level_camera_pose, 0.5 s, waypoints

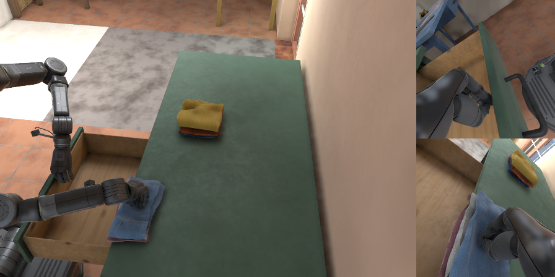R -240 1042 776, 0 100 -1, 29 1 96, 0, tips 13 49 121, 21 47 124, 3 49 125, -12 47 122, -28 49 110. L -570 1130 961, -7 100 -1, -7 0 100, 0, tips 12 -45 119, 23 -48 125, 3 -51 126, -12 -50 122, -28 -53 109. Base. Camera 1878, 1 68 73, 100 -2 0
R440760444500600499529501596000t500500500i500500500m500500500r500500500l500500500 L358783490493600499493500600000t500500500i500500500m500500500r500500500l500500500 B500500500

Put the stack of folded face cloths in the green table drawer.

R439761444500600499529501596000t509534477i497478487m502488493 L362779489494600498491501600032t500530503i503468504m500480501r499479501l498477502
